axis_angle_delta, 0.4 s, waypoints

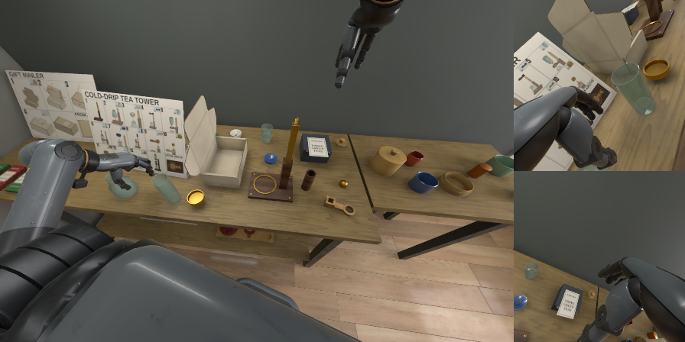R 607 3 1189, 0 0 -100, 100 0 0, 96, tips 17 -13 122, 29 106 124, 6 107 125, -18 107 121. L 296 547 873, 1 0 -100, -96 28 -1, 64, tips 17 -7 124, 27 -87 125, 6 -87 125, -13 -40 67. Base. Head 22 51. Camera 121 28 1359, 58 23 -78, 37 -93 0

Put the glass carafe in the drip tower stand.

right position: 0.0 0.0 0.0
left position: -0.3 0.8 1.8; gripper: 7.2; thumb: 0.0 0.6 0.0; index: 0.1 -0.6 0.0; middle: 0.0 -0.6 0.0; ring: 0.0 0.0 0.0
